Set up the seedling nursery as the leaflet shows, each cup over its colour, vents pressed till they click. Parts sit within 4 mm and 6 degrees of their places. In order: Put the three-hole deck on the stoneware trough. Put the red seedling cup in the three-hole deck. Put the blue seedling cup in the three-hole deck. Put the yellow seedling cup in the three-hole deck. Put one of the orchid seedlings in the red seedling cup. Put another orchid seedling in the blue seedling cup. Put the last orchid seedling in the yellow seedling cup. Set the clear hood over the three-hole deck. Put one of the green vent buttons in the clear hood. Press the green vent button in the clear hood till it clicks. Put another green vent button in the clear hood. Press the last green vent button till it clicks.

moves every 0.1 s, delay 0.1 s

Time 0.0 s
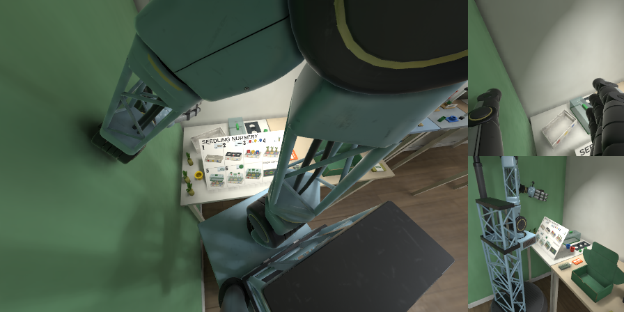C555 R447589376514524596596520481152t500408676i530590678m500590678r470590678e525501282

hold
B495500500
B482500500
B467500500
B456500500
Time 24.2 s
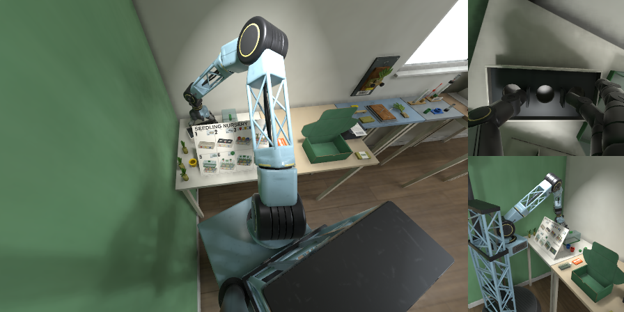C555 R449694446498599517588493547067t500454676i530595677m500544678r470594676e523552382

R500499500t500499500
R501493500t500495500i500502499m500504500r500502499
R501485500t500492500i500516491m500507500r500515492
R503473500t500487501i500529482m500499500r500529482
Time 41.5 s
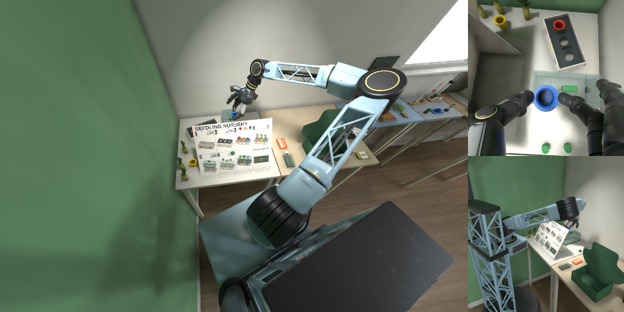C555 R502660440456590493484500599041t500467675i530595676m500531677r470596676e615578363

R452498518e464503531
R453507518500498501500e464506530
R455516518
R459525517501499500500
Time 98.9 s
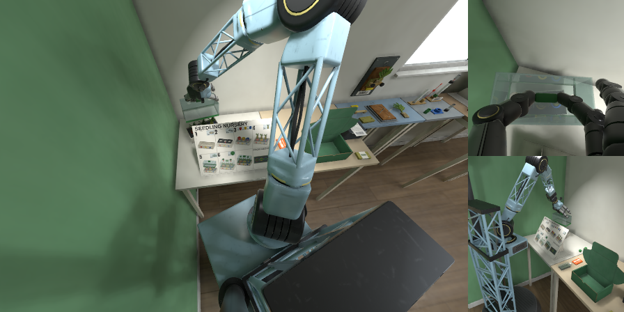C555 R452641445476579557592499539034t500470675i530594676m500528678r470598675e540518345

R494523499500493501500
R499517500
R501509499
hold
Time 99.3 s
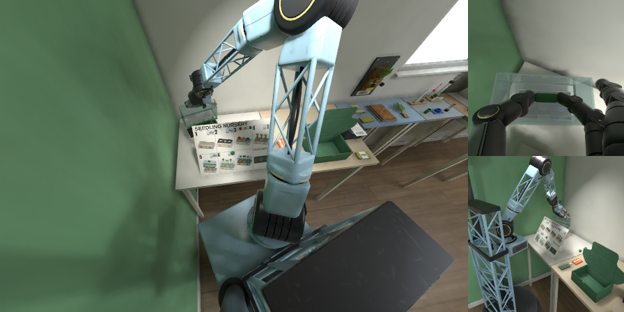C555 R450650445471578555588499547034t500470675i530594676m500528678r470598675e540521351

R500501500
hold
hold
R501498501498500498500
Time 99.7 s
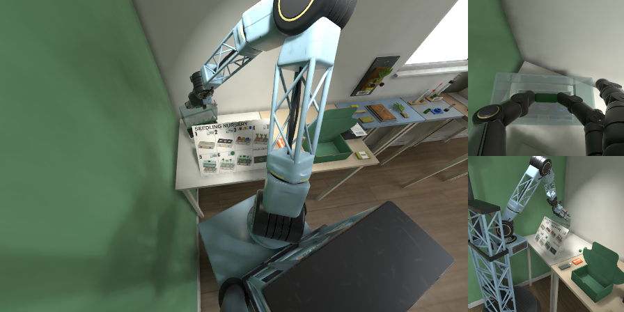C555 R450650445471578555588500547034t500470675i530594676m500528678r470598675e539522351

R501498501496500496500
R501499501495500496500
R500499501495500496500
R500499500496500498500
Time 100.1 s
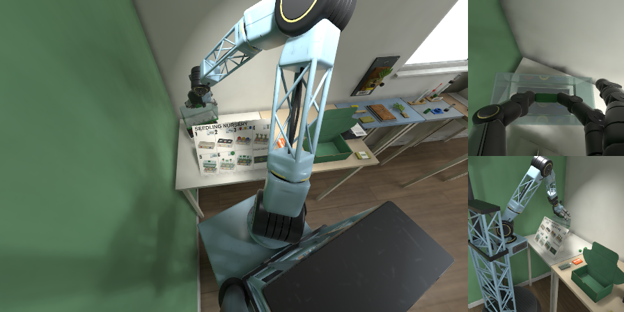C555 R450650445475583551588498547034t500470675i530594676m500528678r470598675e541523353

hold
R501500499500500500500
hold
R500499500
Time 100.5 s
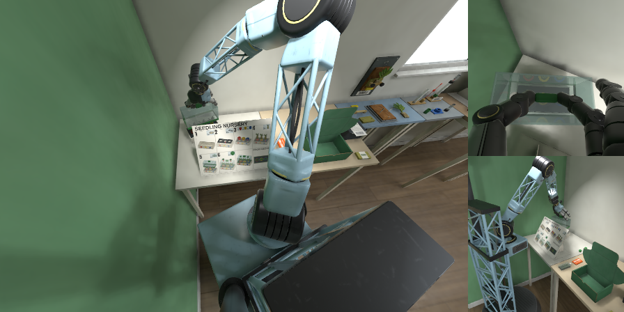C555 R450650445476584549588498547034t500470675i530594676m500528678r470598675e542524355

R500500500
R500502500501500501500
R499506500
R501512499502500502500e489498498
R502517498503500503500
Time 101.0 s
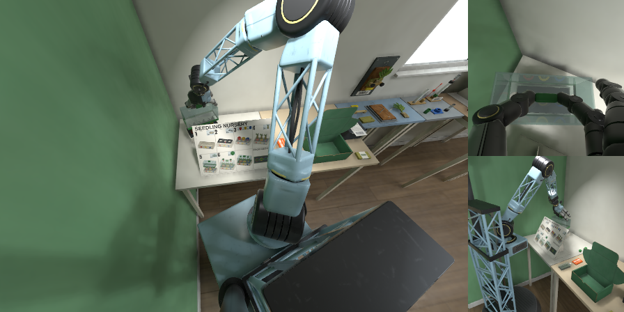C555 R450652445475583550588498547034t500470675i530594676m500528678r470598675e540524355

R503520497502500503500
R502522498501500502500
R502522500
R500520499
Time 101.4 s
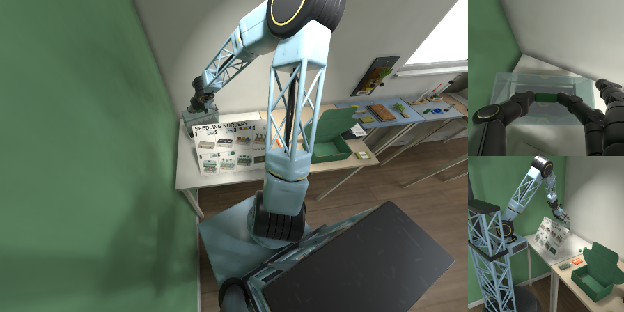C555 R451660445472581552588500547034t500470675i530594676m500528678r470598675e537525356

R500514499
R500509499m500479492r500497502
R503504498
R505501498
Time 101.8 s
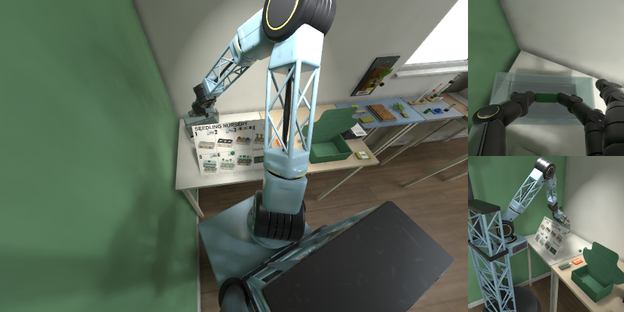C555 R451667444472581552588500547034t500470675i530594676m500528678r470598675e536528360

R505500499
R503501499
R499503501499500498500
R495504503497500496500
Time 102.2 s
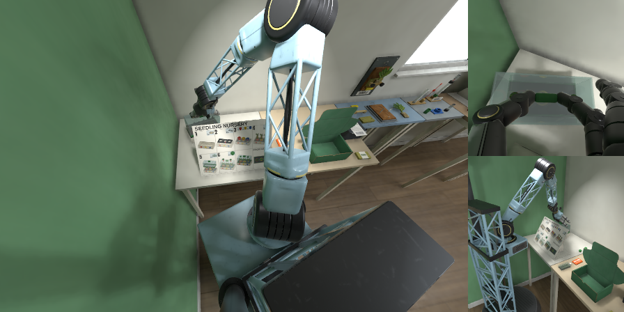C555 R453667444472581552588500547034t500470675i530594676m500528678r470598675e537528360

R492504504497500496500
R494504503498500497500
R497501501
hold
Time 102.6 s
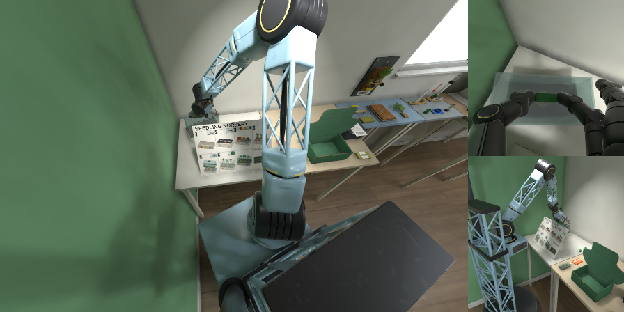C555 R450669445477584549588497547034t500470675i530594676m500528678r470598675e533530362

R499500500
hold
Rt500508498m500484494r500498501
R500501500t500503499m500494498r500499500
Rt500499500m500501500r500499500
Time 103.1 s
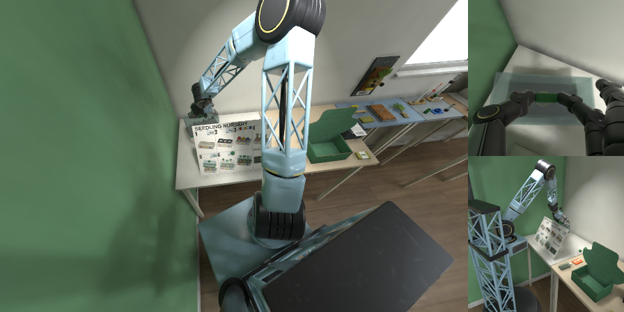C555 R450669445477584549588496547035t500470675i530594676m500528678r470598675e532530362

R500502500r500499500
Rt500499500r500500501
Rm500501500r500499501
R501499500t500497500m500503500r500499501
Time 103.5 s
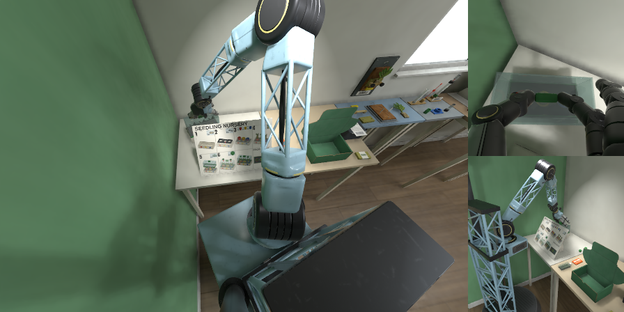C555 R450670445478584549588496547038t500468675i530594676m500530678r470599675e532530363

R500494500t500493500i500510495m500507500r500506497
R501488501t500493500i500517491m500506500r500516490
R507478502t500496500i500517490r500521486
R516472504i500516489m500501500r500517487
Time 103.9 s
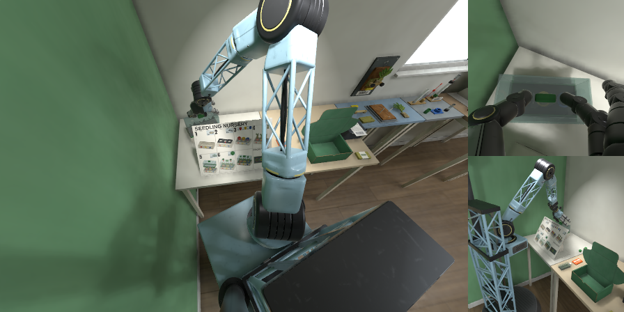C555 R450666445477584549588497547050t500462675i530607670m500536678r470609669e533529361

R531476507i500513491r500511491
R545484511500499501500i500509493
R552492513500498501500i500506495r500503497
R554495513500498501500
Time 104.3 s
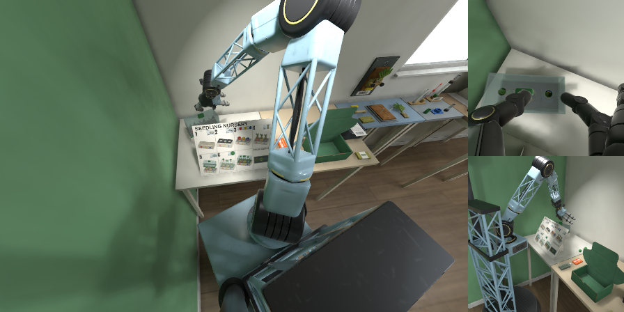C555 R465657449476584549588497548051t500462675i530621660m500536678r470623658e543524354

R553499513r500501499
R553502513500499501500
R552505513500499501500
R553507512500499501500
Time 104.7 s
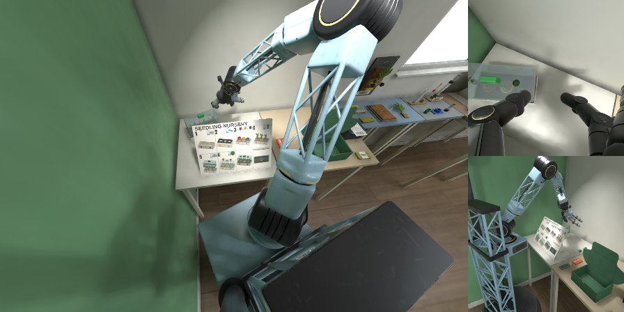C555 R488657454474583549587498549051t500462675i530624657m500536678r470624657e561525352

R552508512500499501500
R552511512501499501500
R551514513501499501500e544522499
R550517512500499501500e545526499
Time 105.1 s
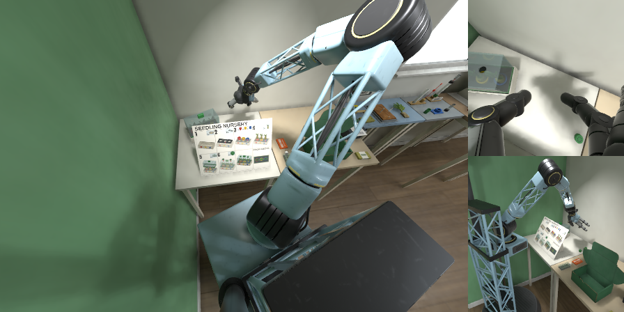C555 R511661460472583549586499551051t500462675i530624657m500536678r470624657e581533351

R549520512500499501500e544529500
R547524511e541532500
R544529511501499501500e537533502
R541533510e532533504
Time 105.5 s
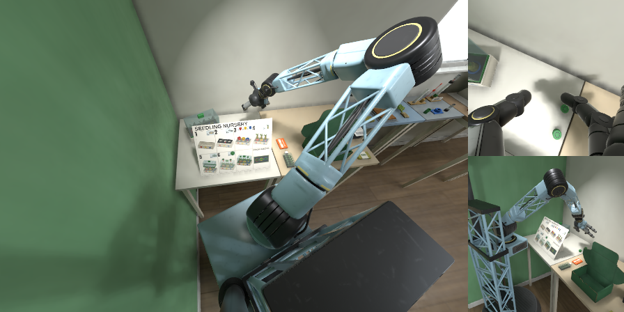C555 R531670465471582548585500552051t500462675i530624657m500536678r470624657e600545351

R535538509e524531507
R527541506500499500500e516528510
R517538504e506521512
R509532502e498512513
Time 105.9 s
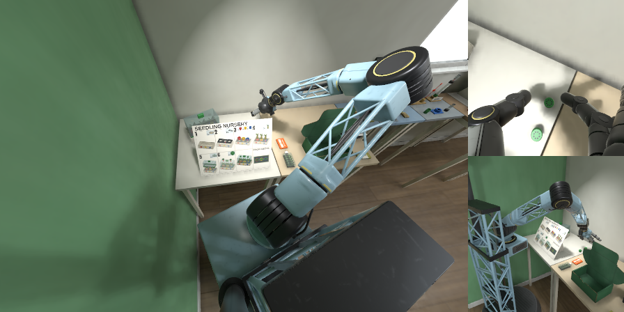C555 R545687468469582548584500554051t500462675i530624657m500536678r470624657e613560353

R504523501e494505511
R502514500e493500507
Re494498504
R499501499
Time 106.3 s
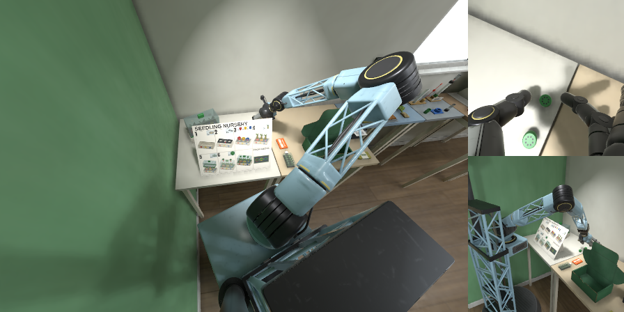C555 R547696468469582548584500554051t500462675i530624657m500536678r470624657e612564358

hold
R500500500
R501500500t500501500m500498500
R501503500t500504500m500495500
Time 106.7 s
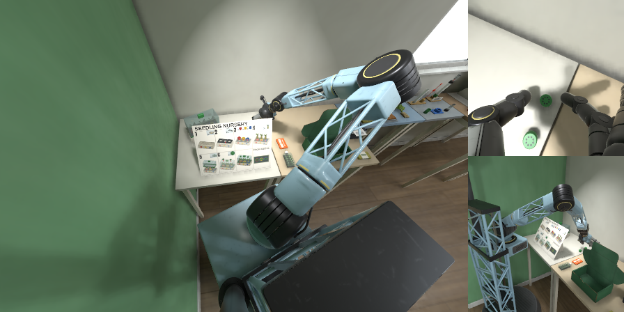C555 R547696468469582548584500554051t500462675i530624657m500536678r470624657e611564358

R502507499m500495500
R502511499t500504500m500495500
R502514499t500501500m500498499
R501514500t500505499i500497503m500491498r500497503
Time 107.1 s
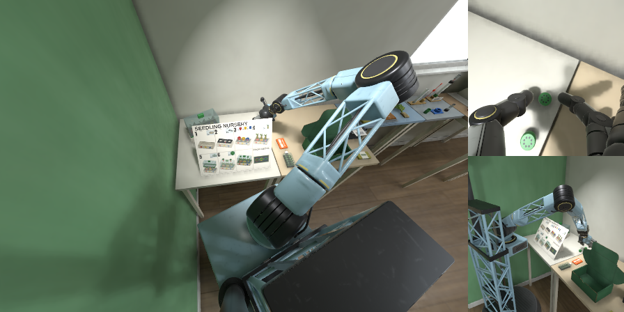C555 R547699468469582548584500554042t500466675i530624657m500531678r470624657e611565359

R500513500t500502500i500501500m500499500r500501500
R500509500t500504499i500499501m500495499r500499501
R500506500t500500501i500501499m500504501r500501499
Rm500503501
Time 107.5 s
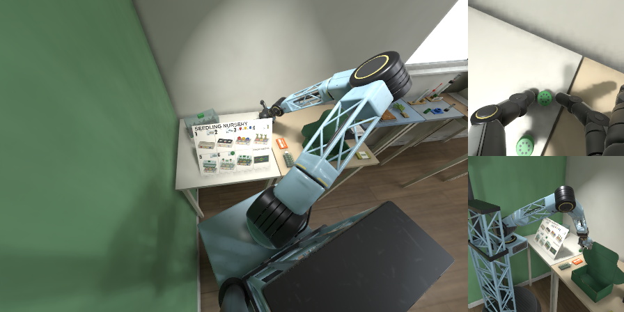C555 R548704468469582548584500554034t500469675i530623659m500526677r470623658e609566362

hold
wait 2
Rt500504500m500497500
Rt500507500m500493500
Rt500510500m500490500
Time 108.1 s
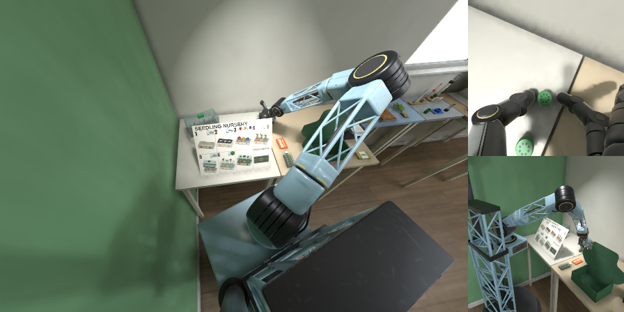C555 R548705468469582548584500554037t500468676i530623659m500529678r470624657e608566363

Rt500502499m500497499
Rt500506498i500499500m500491497r500496503
Rt500510496i500496503m500484494r500493506
Rt500514496i500493506m500481493r500492506
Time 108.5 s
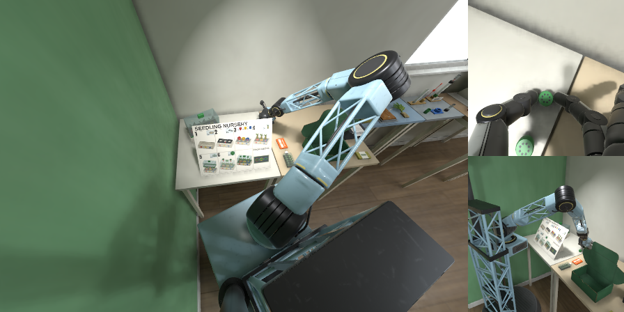C555 R548705468469582548584500554025t500474675i530622660m500522677r470623658e608566363

Rt500513496i500494505r500492506
R500497500i500495503r500492506
R500492499i500496503m500482493r500492505
R497482499i500496503r500492505
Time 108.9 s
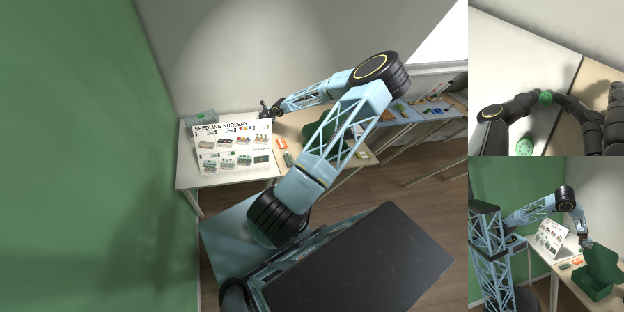C555 R548704468469582548584500554022t500476675i530612668m500521677r470613666e609566362

R493469499500499500500i500495503r500492505
R487460497500498500500i500498501r500492505
R480456495500497500500r500492504
R470458493500495500500i500497502r500491504
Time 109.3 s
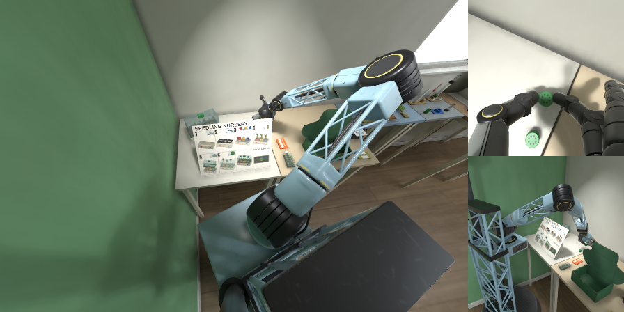C555 R545692467469582548584500554022t500476675i530606671m500521677r470604672e612563356

R463462492500494500500
R458467491500493500500e492489498
R453472490500492501500e490491502
R451477490500492501500i500500499r500499501
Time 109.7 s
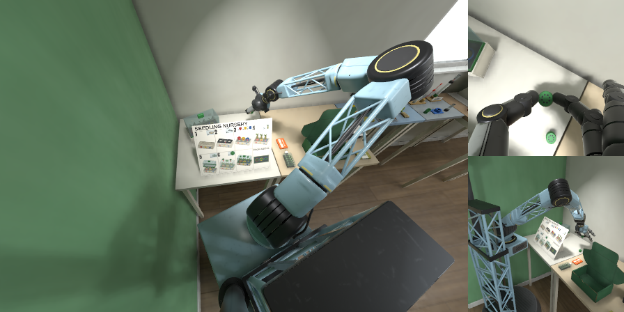C555 R530675464466582546579499561022t500476675i530604673m500521677r470595676e610556353

R451482490500492500500
R449485489500492500500i500499500
R448488489500492500500i500495503
R448491488499491500500e482500516
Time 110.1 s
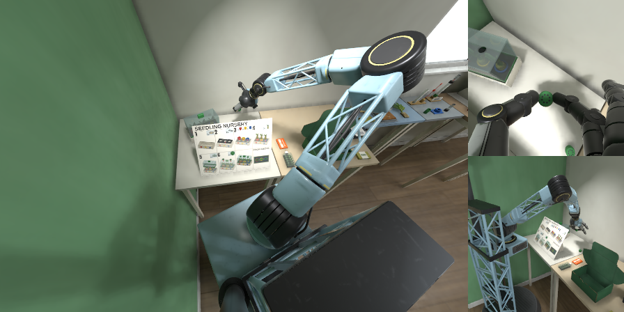C555 R508667459461582542572499570022t500476675i530603672m500521677r470595676e603553356

R448494489499491501500
R448496489500492501500
R449499489500492500500
R453503490500493500500
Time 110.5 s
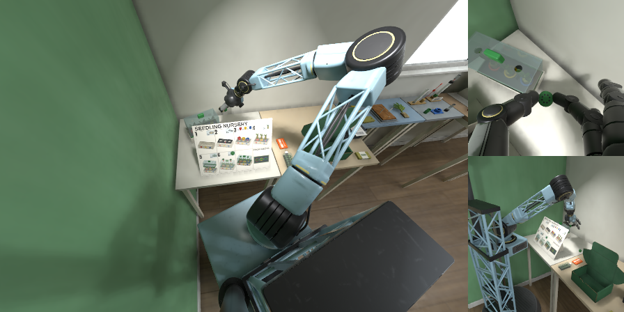C555 R486664454456582536562500578022t500476675i530598675m500521677r470594676e594553363

R462506492500494501500
R474507494500496501500e484503512
R485507496500497500500
R492505498
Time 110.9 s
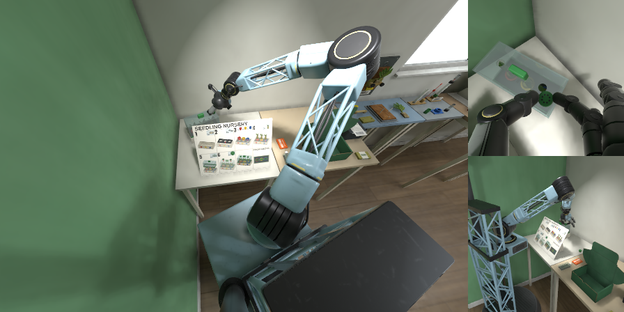C555 R469666451452582532555500583022t500476675i530598676m500521677r470594676e585555371

hold
hold
hold
hold
R497500502
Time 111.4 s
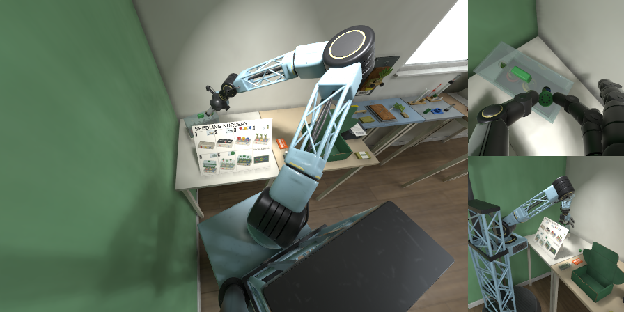C555 R467668450452582531554500584022t500476675i530598676m500521677r470594676e584555372

R494500504
R492500506
R492500505
R495500504
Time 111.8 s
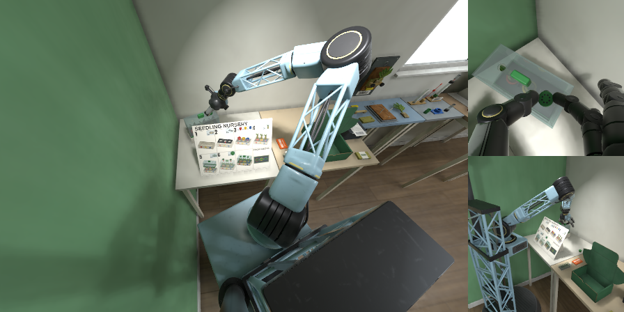C555 R465668452452582531554500584022t500476675i530598676m500521677r470594676e583556373

R497501502
R499502500
R499503500
R500503500
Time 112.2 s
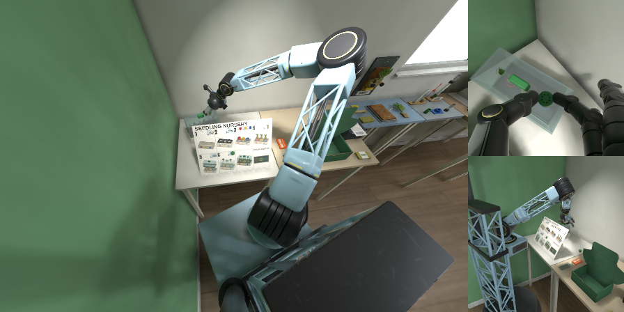C555 R463668453452582531554500584022t500476675i530598676m500521677r470594676e581557375

R500503500
R500503499
hold
R500501500
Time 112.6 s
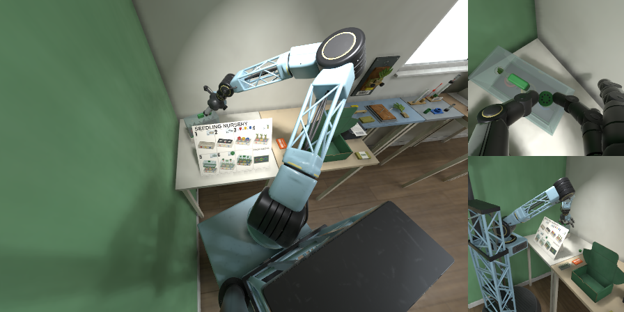C555 R463670453452582531554500584022t500476675i530598676m500521677r470594676e581557375

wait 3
Rt500506498m500491497
R500501500t500501500m500499500
Rt500499500m500501500
R500501500
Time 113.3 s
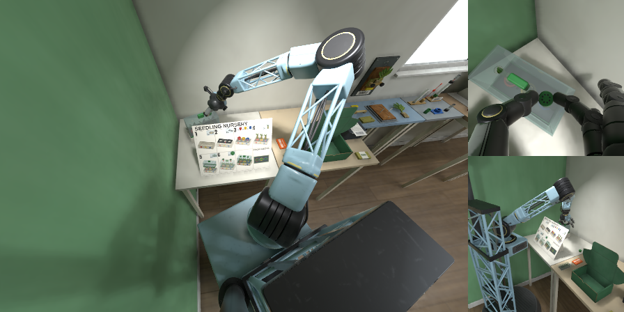C555 R463670453452582531554500584024t500475675i530598676m500523678r470594676e581557375

R500500500t500499500
R500499500t500499500m500500499
R500496500t500495500i500502499m500505500r500502499
R500493500t500492500i500514492m500508500r500515492
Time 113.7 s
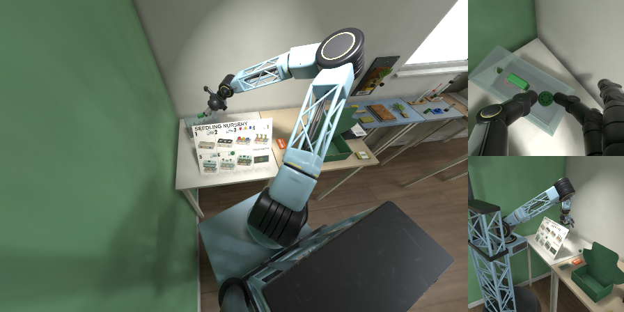C555 R463670453452582531554500584027t500473676i530598676m500524677r470594676e581557375

R501490501t500494500i500519487r500520489
R502490503t500497500i500516488m500503501r500520488
R504493506i500513490r500515489
R507496510i500509493r500510492
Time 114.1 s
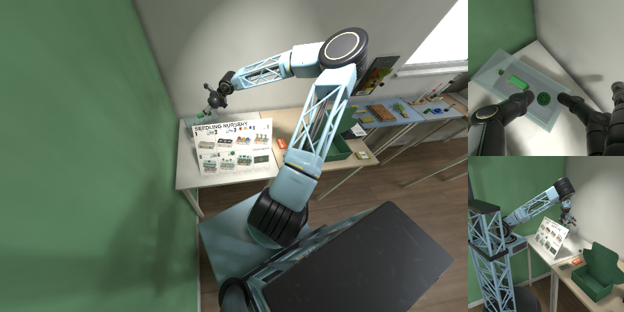C555 R464666454452582531554500584040t500467676i530616664m500531678r470617664e582557374

R509498513i500506495
R509500513r500505496
R506502509i500504497
R503503506r500502498
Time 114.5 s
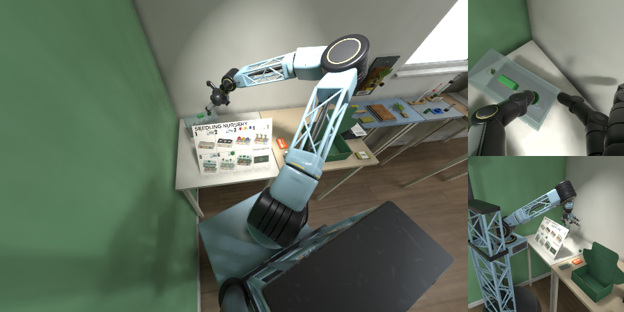C555 R468666459452582531554500584040t500467676i530622660m500531678r470623659e586561375

R501504502i500502498
R500505500
R500505500r500503497
R501507500
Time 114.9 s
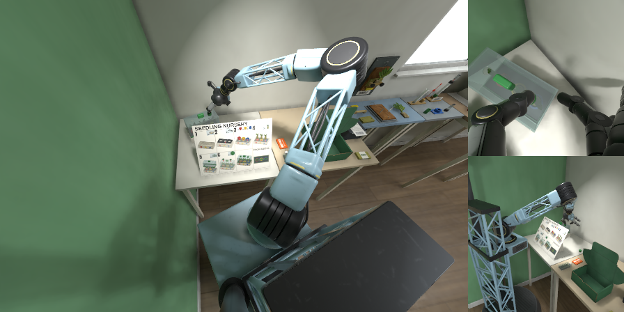C555 R468667460452582531554500584039t500468675i530625657m500530678r470622659e586563376

R501507500
R500507500t500499501
R500508500
hold
